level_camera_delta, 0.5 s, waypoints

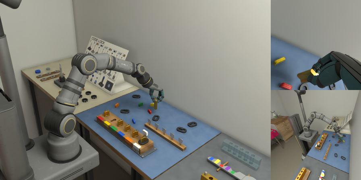R 117 732 1270, 0 100 -1, 99 0 15, 7, tips 13 28 104, 18 46 105, 3 50 105. Base. Camera 823, 0 47 88, 100 -1 0

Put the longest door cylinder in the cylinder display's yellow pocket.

R408484453499402500493t500509497i500494498m500495498 B500500500
